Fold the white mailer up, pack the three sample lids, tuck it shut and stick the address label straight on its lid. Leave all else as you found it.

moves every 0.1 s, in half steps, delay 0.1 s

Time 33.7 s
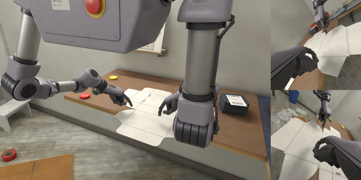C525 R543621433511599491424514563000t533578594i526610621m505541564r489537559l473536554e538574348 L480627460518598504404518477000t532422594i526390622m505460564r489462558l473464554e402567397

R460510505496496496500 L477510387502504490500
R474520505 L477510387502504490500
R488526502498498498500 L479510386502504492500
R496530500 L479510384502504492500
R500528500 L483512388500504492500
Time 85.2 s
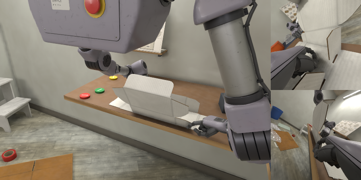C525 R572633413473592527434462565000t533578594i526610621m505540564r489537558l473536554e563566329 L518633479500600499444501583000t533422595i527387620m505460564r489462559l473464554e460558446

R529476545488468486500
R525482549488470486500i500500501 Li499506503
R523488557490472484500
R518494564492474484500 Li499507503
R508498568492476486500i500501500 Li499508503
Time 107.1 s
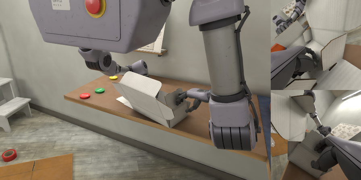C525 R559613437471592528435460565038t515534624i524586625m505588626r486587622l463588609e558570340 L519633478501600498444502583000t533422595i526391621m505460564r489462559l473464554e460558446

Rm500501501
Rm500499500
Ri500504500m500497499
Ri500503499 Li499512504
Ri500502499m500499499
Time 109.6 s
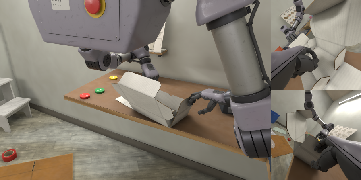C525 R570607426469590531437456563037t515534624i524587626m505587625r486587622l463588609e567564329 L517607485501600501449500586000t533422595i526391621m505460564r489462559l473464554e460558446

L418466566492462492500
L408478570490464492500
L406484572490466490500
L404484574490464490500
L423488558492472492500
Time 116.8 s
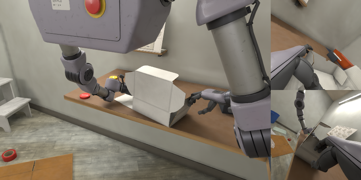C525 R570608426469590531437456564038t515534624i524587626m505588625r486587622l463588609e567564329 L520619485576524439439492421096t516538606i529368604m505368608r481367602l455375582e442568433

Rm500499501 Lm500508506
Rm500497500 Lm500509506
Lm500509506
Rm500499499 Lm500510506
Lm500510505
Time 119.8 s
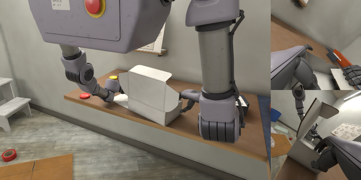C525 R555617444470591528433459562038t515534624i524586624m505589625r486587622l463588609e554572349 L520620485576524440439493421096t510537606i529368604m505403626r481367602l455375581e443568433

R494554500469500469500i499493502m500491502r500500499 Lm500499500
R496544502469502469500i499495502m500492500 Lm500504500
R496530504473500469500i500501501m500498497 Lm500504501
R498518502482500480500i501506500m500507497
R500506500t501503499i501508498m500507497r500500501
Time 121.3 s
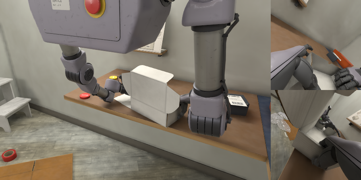C525 R554629445497600502426496567024t516542623i524582627m505581629r486579622l466573611e550572357 L520620485576524440439493421096t510537606i529368604m505396625r481367602l455375581e443568433

Lm500503499
Rt503515494r500498500l503487499 Lm500504499
Ri499494499m500494499r500495499l503487498 Lm500505500
Rt503517493i500495500r500495499 Lm500504501
Rt501518493m500496500r500495499 Lm500504502
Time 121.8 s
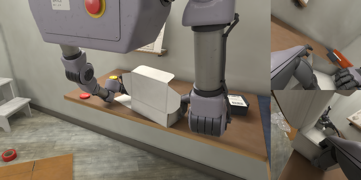C525 R554629445497600502426496567023t517539624i523577628m505577629r487575622l467569611e550572357 L520620485576524439439493421096t510537606i529368604m505398624r481367602l455375581e443568433

Rt499518492i500496500r500495500l502489499 Lm500503502
Rt498518492 Lm500503502
hold
Lm500503500
Lm500503499
Lm500502498
Lm500501498
Lm500501498
hold
Lm500502500
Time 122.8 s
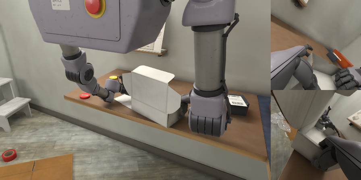C525 R554629445497600502426496567023t516539624i523577628m505577629r487574622l467569611e550572357 L520620485576524439439493421096t510537606i529368604m505397624r481367602l455375581e443568433

Lm500503502
Rt501507497i499485497m500488495r500498499l502491498 Lm500504504
Rt501513495i498477495m500484494r500496499 Lm500507504
Rt503527487i498472492m500482493r500495499l502491498 Lm500506503
Rt504538480i498474492r500495499l500495499
Rt505537480i498479493m500490497r500496499l500497499 Lm500500499
Rt505527484i499485494m500496499r500496499l499496499 Lm500495496
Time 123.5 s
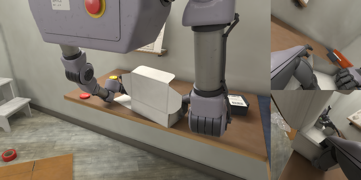C525 R554629445497600502426497568004t515544622i522562625m505563624r487569621l469563610e550572357 L520620485576524440439493421096t510537606i529368604m505402628r481367602l455375581e442568433

Rl499496499 Lm500493496
Rt505526485r500498500l499496499 Lm500494497
Ri499483494r500498500l499497499 Lm500499500
Rl498497499 Lm500502501
Rr500498500l498498500
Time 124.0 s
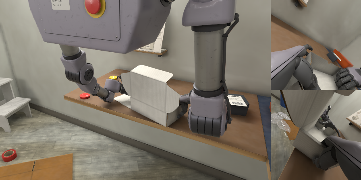C525 R554629445497600502427496568003t515545621i522564625m505564625r488565620l469563609e550572356 L520620485576524440439493421096t510537606i529368604m505395624r481367602l455375581e442568433

Rm500495499r500498500l498498500 Lm500502501
Rl498498500 Lm500503501
Rr500497499l498497500 Lm500505502
Rl497497500 Lm500505501
Rm500496499l497497499 Lm500505501
Rl497496499
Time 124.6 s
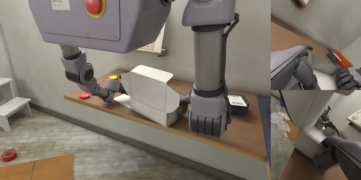C525 R554629445497600502427496568003t515545621i522564625m505564625r488564621l468564609e550572356 L520620485576524440439493421096t510537606i529368604m505399626r481367602l455375581e442568433

Rl497497499 Lm500501499
Rr500497499l497498500 Lm500499498
Rl496498500 Lm500497498
R496504498498502498500i499484494l496498500 Lm500496498
R490510498496502496500r500496499l496497500 Lm500497500
R484512498496502494500l496497500 Lm500500501
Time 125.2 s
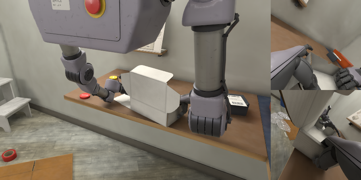C525 R554629445497600502427497568003t515545621i522564625m505564625r488564621l468564609e549572356 L520620485576524440439493421096t510537606i529368604m505397624r481367602l455375581e443568433

R484516496496502494500m500497500l496497500
R486512494498502498500l496497499
R494506492500500502500l495497499
R500506500502488504500l495498500 L488502490500488500500
R512506512500474502500t505525486m500496499r500496498l495499500 L475500479500474500500
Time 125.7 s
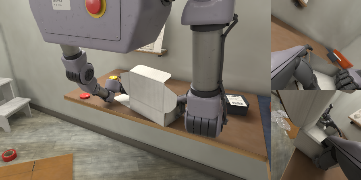C525 R552630445500600501427499569003t515546621i522564625m505565626r488564620l469563608e547573356 L520620485576524440439493421096t510537606i529368604m505397625r481367602l455375581e443568433

R518506520498464500500t505524486i499482494r500496498l494500500 L467502467500464500500m500501500
R519506524498462498500l494499500 L467500467500460500500m500503501
R517506526500460498500 L469500467498460500500m500504501
R513506526500462498500 L471500463498460498500m500505501
R511506528500462498500 L473500461500460498500m500505501
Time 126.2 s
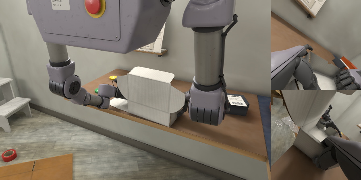C525 R555630449498600501413498549003t516546621i522564625m505565626r488564620l468564608e553570368 L514620480589525461461493408096t510537606i529368604m505397625r481367602l455375581e433574410

R509506530498462498500 L475500461500462500500
R505504522498474500500 L483500472500474500500m500502500
R502504510500488500500t503524487r500495498l499499500 Lm500500499
Lm500498499
Lm500496499
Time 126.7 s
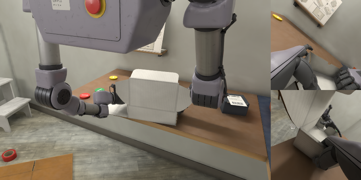C525 R557630455497600500402497522003t516546621i522564625m505565626r488564620l468564609e557565382 L509620474596525487489493401096t510537606i529368604m505399626r481367602l455375581e431573390

Rt502517491i499485495m500497499r500496498l499499500 Lm500495499
Rt501509496i500494498m500499499r500498499 Lm500498500
Rt500500499i500501500m500501500r500501500l500501500 Lm500501500
Rt500499500
Rm500501500r500501500
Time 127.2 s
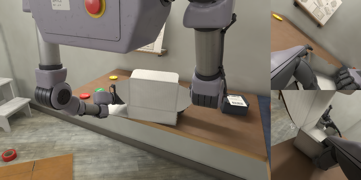C525 R557630455498600501402498522006t515545621i522566625m505566626r488565620l468564609e557565381 L509620473596524487489493401096t510537606i529368604m505396625r481367602l455375581e432573390

Rt500499500i500501500m500501500r500501500l500502500 Lm500501501
Rt500498500i500502500m500502500r500502500l499503500
R500502500t500491501i501506500m500505500r499506501l499506500
Rt500482503i501509500m500507500r499510501l498509500
Rt500479503i501511500m500509499r499511501l498510500
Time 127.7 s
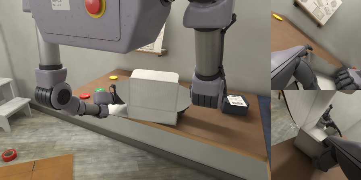C525 R557630455498600501402498522016t515539622i523570625m505570626r487569620l467569609e557565381 L509620473596524487489493401096t510537606i529368604m505397626r481367602l455375581e432573390

Rt500480502i501511500m500510499r499512501l498511501
Rt500484501i501510500m500511500r499513501l498512501
Rt500486500i501511500m500511500r499514500
Rt500487500i501511500m500511500r499513500l498510498
R500496500t500487500i501510500m500511500r499511500l498509497 L496494502
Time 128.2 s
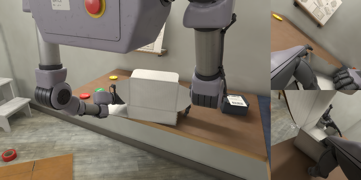C525 R557630455498600501402498522059t515512624i524587626m505585626r485589622l464586610e557565381 L509620473596524487489493401096t510537606i529368604m505397626r481367602l455375581e432573390

R500492500t500488500i501511500m500511500r499511500l498510496 L490484502500498500500
R500490500t500488500i501511500m500511500l498509496 L484478504
R500488498t500489500m500511500r499509500l498508496 L482478502500498500500
R500490500t500490499m500509500r500505500l499505498 L462476507500492500500
R498496502500498498500t500493498i500503499 L436476508500486500500
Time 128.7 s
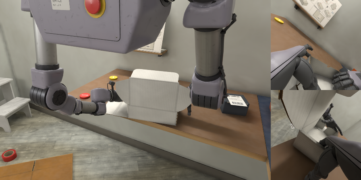C525 R557628455498600501402498522095t515493624i526603625m505603626r484605622l461600604e557565381 L506615474596524489490493401096t510537606i529368604m505397626r481367602l455375581e428573389

R496500500500496498500t500496499l500501499 L416478504504484502500
R494500500500494498500 L412482498508486508500
R496500502500494498500 L422492488516492514500
R496500502498496498500 L441506477523500521500
R498500502498496498500 L453512471527504525500
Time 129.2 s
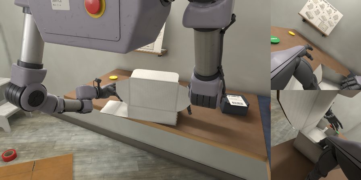C525 R556628455500600500402500518096t515488623i526606624m505606626r484606622l461599605e556565382 L485612474595532501500501400096t510537606i529368604m505397626r481367602l455375581e414569382

R498500502500496498500 L457514469529504525500
R496500502500496498500 L457516467529504525500
R496500500500496498500 L459516469529506525500
R498500500500494498500 L459516469529506525500
R498500500500494498500 L459516469527506525500
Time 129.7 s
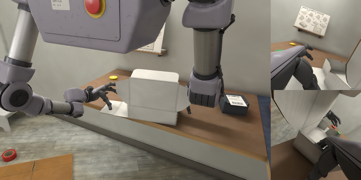C525 R556628455501600500401501514096t515488623i526606624m505606626r484606622l461599605e555565383 L474616467585552507493526404096t510537606i529368604m505397626r481367602l455375581e407564374

R496500500500496498500 L459516467527504527500
R496500500500496498500 L459516469527504527500
R498500502500496498500 L457516467529506527500
R498500502500496496500 L457516467529506527500
R496500502500496498500 L457516467529506527500
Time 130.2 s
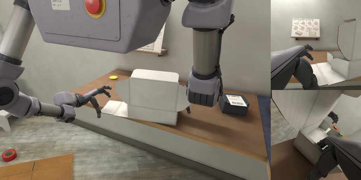C525 R555628456503600500401503510096t515488623i526606624m505606626r484606622l461599605e554565384 L463621459572567519480545413096t510537606i529368604m505397626r481367602l455375581e402559367

R496500500500496498500 L459518469527506525500
R498500502500494498500 L459518469529506525500
R498500502 L459518467529504527500
R496500502500496498500 L459518467527504527500
R496500500498496498500 L461518467527506527500
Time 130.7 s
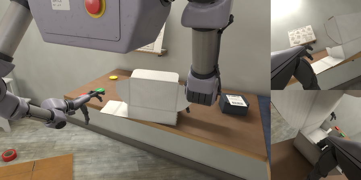C525 R554628456505600500400505506096t515488623i526606624m505606626r484606622l461599605e554565385 L451625452556575534465559428096t510537606i529368604m505397626r481367602l455375581e398554361

R496500502500494498500 L457518467529506527500
R498500502500496498500 L459518467529506527500
R500500500500498498500 L471514477518504520500
L486506490
hold
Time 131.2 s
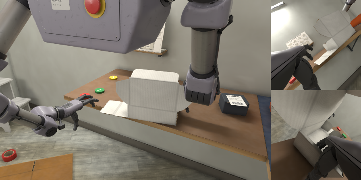C525 R554628456507600500400507503096t515488623i526606624m505606626r484606622l461599605e553564386 L442629445543577547450564442096t510537606i529368604m505397626r481367602l455375581e396550358

L500500500500500500500
hold
hold
Lt500499501i500502502
Lt501493506i499508509r500502503l500501501
Lt503486511i498516515m500498499r501506507l501505506
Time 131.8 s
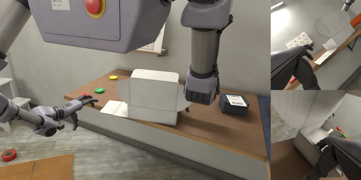C525 R554628456507600500400507503096t515488623i526606624m505606626r484606622l461599605e553564386 L442629445543577548449564443096t510537607i529369605m505397626r481367602l455375581e395550358

Lt505479514i498520516m500497500r502515513l502509510
Lt504482511i498517512m500497500r503524517l504516516
Li499513507m500498500l504518516
Lt501494503l503515512
Lr501505502l502507505
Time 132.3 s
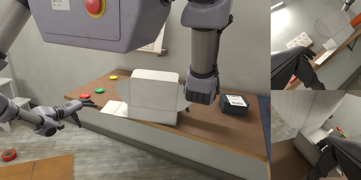C525 R554628456507600500400507503096t515488623i526606624m505606626r484606622l461599605e553564386 L442629445543577548449564443096t514514622i526392623m505394625r484391620l459393600e395550358

Li500504501m500502500l500501501
Lt500487501i500505501m500516501r501510502l502509504
Lt499479502i499505501m500516501r501512502l503512506
Lt499464503i499506501m500514500r501511502l503512505
Lt500467500i499507501m500507499r501508500l502509503
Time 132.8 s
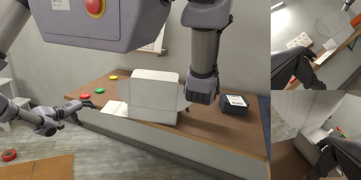C525 R554628456507600500400507503096t515488623i526606624m505606626r484606622l461599605e553564386 L442629445543577548449564443078t514497625i525399625m505408626r485403623l462406607e395550358

Lt501474499r501506499
Li499505500r500505499
Li500505500r500505499
Li500505500
Li500505500
Li500504499
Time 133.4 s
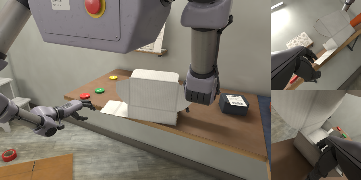C525 R554628456507600500400507503096t515488623i526606624m505606626r484606622l461599605e553564386 L442629445543577548449564443039t515466625i524411626m505413625r486413622l464413609e395550358

hold
hold
R496500498 L510494516496514504500
R494502494500502500500 L519488530494528510500
R492504496500504500500 L519482542492534512500
R492504494500504500500 L519482540492536512500
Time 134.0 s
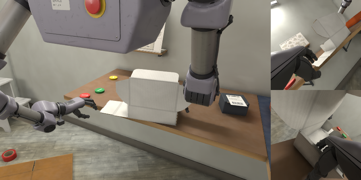C525 R553628456507600500400507504096t515488623i526606624m505606626r484606622l461599605e552565385 L444628448544580541439560448038t515466624i524413625m505413625r486413622l464413609e392550361

R494504494500504500500 L521484537492536512500
R494502496 L523484537492534512500
R496504498500502500500 L523484539492534512500
R498506498500502500500 L523484539492536510500
R498508498 L527486533492536512500
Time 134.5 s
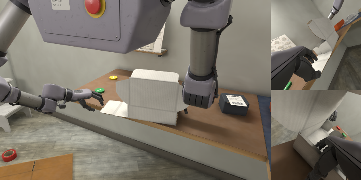C525 R552629455507600500400507507096t515488623i526606624m505606626r484606622l461599605e551566383 L450624457544587521420549466038t515466624i524413625m505413625r486413622l464413609e382552379

R500506498 L531488529494534512500
R500506500 L537492525496534514500
R500508500 L543496521496536514500
R500510500 L546498519498536516500
R500512500 L548500515498534516500
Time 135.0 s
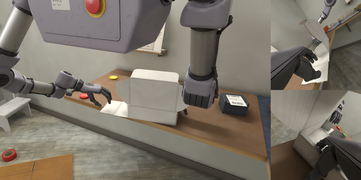C525 R551630454506600500400506507096t515488623i526606624m505606625r484606622l461599605e551566383 L459623463537593505408537491038t515466624i524413625m505413625r486413622l464413609e382556397

R500514500 L548500513498534516500
R500516498 L546500515498534516500
R500516498 L548498515500534516500
R500518498 L548498513500532514500
L552498505498526510500
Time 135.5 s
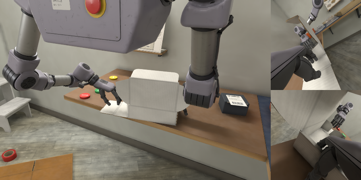C525 R552630455504600500400504506096t515488623i526606624m505607624r484606622l461599605e552566383 L471623467523597496405523519038t515466624i524413625m505413625r486413622l464413609e395564410

L554498497498518504500
L556498491500512500500
Rm500499502 L556498491500512500500
L554498489500516500500
Rm500499503 L554498483500520500500
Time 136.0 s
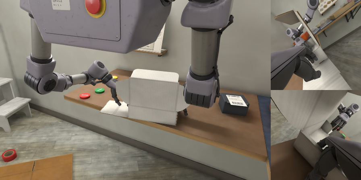C525 R552631455504600501400503506096t515488623i526606624m505607624r484606622l461599605e552566384 L485623465519598493408520534037t515466624i524413625m505413625r486413622l464413609e410570415

R498516498 L549500475500524500500
L543498471500526500500
L525498479500518500500i500499501l500502501
Li500498501l500501501
L498500498498500500500i500498501l500499500
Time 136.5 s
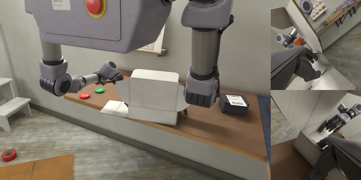C525 R552630455503600501400503506096t515488623i526606624m505607625r484606622l461599605e552566384 L495623460518598490416520550037t515466624i524414626m505413625r486413622l464414610e424572416

Li500498500
Li500499499l500498499
Li500500499l499496499
Li500500498l499495498
Li500500499
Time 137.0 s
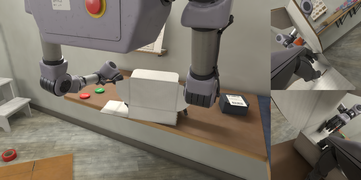C525 R552630455503600501400503506096t515488623i526606624m505606625r484606622l461599605e552566384 L495623460518598489415521549038t515466624i524413625m505413625r486413622l464414610e424572416

Li500500499l500498499
Li500499500l499497499
Li500499501
Li500502502
Li500503502l500498499
hold
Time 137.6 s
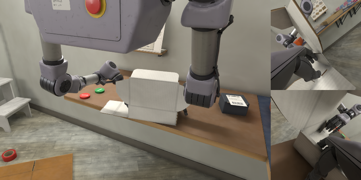C525 R552630455503600501400503506096t515488623i526606624m505607625r484606622l461599605e552566384 L495623460518598489415521549037t515466624i524414626m505413625r486413622l463412609e424572416

Li500500501
Li500496499l499497499
Li501494498
L494498502i501493498
L484490510500490500500i501493497
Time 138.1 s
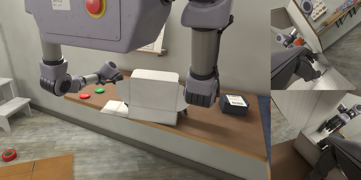C525 R552630455503600501400503506096t515488623i526606624m505606625r484606622l461599605e552566384 L495623460518598489415521549038t515466624i524413625m505413625r486413622l463412609e424572416

L477478521500482500500
L478456515500486500500i500500499
L488436506i499505502
L482432500500492498500i499507503
L468444499500484494500
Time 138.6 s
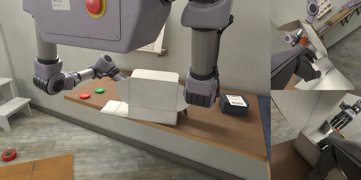C525 R552630455503600501400503506096t515488623i526606624m505606625r484606622l461599605e552566384 L492612463519598491411521541039t515466624i524411624m505413625r486413622l463412609e418571416

L444470497500476492500i500502500
L430494496498468488500i500499500
L422508496498464486500l500499500
L422510496500462486500i500499500
L420510496500462488500
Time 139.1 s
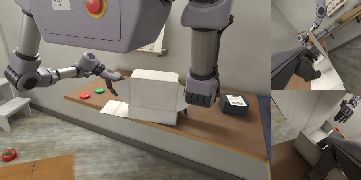C525 R552630455503600501400503506096t515488623i526606624m505607625r484606622l461599605e552566384 L477607462530595496406530518037t515466624i524413626m505413625r486413622l463411609e396565411

L422510496500462488500l500501500
L422510496500462486500l500502500
L424510494500462486500
L428514492502462486500
L436520488504462488500
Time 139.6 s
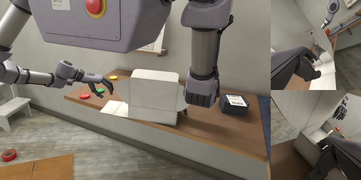C525 R552630455503600501400503506096t515488623i526606624m505606625r484606622l461599605e552566384 L461609462540592505409540489037t515466624i524414626m505413625r486413622l464413609e375550399

L445534479506462488500
L455542471508464488500
L463548465508464488500
L463550463510462488500
L465550463510462488500
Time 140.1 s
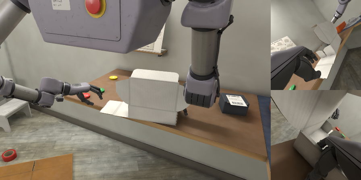C525 R552630455503600501400503506096t515488623i526606624m505606625r484606622l461599605e552566384 L447617456547585525424553462037t515466624i524414626m505413625r486413622l463413609e376546380

L467550463510464488500
L467550465510464488500
L471544469508466488500
Rm500499501 L481528478504478494500
L492512492
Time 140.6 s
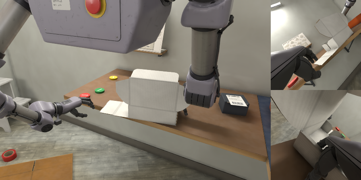C525 R552630455503600501400503506096t515488623i526606624m505607625r484606622l461599605e552566384 L440629448546577545446564446037t515466624i524414626m505413625r486413622l463413609e390550363

L496502500500498502500
hold
Rm500499502 L498500500500500500500
hold
hold
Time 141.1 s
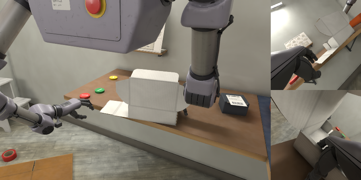C525 R552631455503600501400503506096t515488623i526606624m505607625r484606622l461599605e552566384 L439629448545577546447564445037t515466624i524414626m505413625r486413622l463413609e392550362

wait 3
L496498500
hold
hold
Rm500499503
hold
R498518498 L502508494502498498500
R496522498m500499502 L508524486504494496500
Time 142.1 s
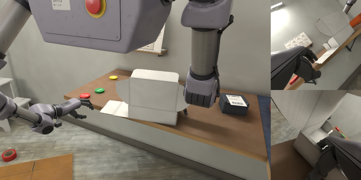C525 R552630455503600501400503506096t515488623i526606624m505606626r484606622l461599605e552566384 L439629448545577546447564445037t515466624i524414626m505413625r486413622l463413609e391550362

L520544486508490494500
L530566495510488492500
Rm500500501 L536574509510488492500
L539566521508488494500
R496522498 L533542533506492496500
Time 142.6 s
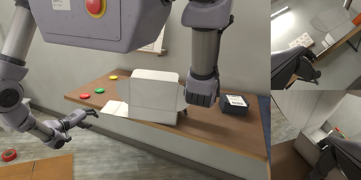C525 R552630455502600501400502506096t515488623i526606624m505606626r484606622l461599605e552565384 L445641447545570555455571446037t515466624i524414626m505413625r486413622l463413609e406560365

L527512543
L515482544500506500500
Rm500500502 L503456534498516502500
L493442526498526502500m500499500
L493442522498532502500m500498500
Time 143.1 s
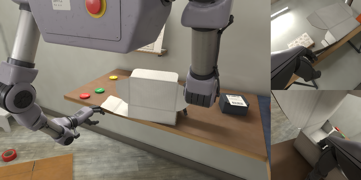C525 R551631455503600501400503507096t515488623i526606624m505606625r484606622l461599605e552565384 L452641457548568555455573449037t515466624i524414626m505414625r486413622l463413609e410565372

L498446520498536502500
L508452520498540502500m500497501
L514454520498540502500
L516458520498538502500i500499500
L522460517498540502500m500500499
